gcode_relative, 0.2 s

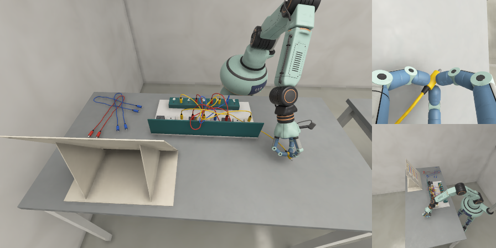R 528 -372 50, 59 -11 -80, 25 -92 30, 11, tips 0 -15 132, 10 6 135, -12 8 132. Base. Camera 644 -931 688, -58 34 -74, 52 85 -2

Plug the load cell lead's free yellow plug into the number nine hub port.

G91 G1 X-4.1 Y1.9 Z20.5 A0.0 B0.0 C0.0 S0.0
M100 (index) 4.8 0.7 3.5
